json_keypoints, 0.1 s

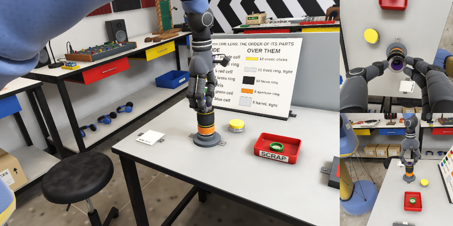R 630 -502 146, 0 1 -100, -97 25 0, 37, tips 0 -31 176, 15 29 178, -15 29 178. Camera -87 -674 468, 83 35 -43, 33 -93 -12
{"arm": {"points": [630.5, -502.7, 266.3, 658.0, -509.1, 146.2, 602.5, -494.6, 146.4], "thumb": [0.0, -30.7, 176.4], "index": [15.2, 29.3, 177.8], "middle": [-15.2, 29.2, 178.2]}}

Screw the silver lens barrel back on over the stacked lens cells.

{"arm": {"points": [629.0, -503.3, 265.6, 645.8, -516.6, 145.6, 612.5, -490.0, 145.6], "thumb": [0.0, -17.1, 172.5], "index": [15.2, 18.4, 175.1], "middle": [-15.2, 19.6, 175.7]}}
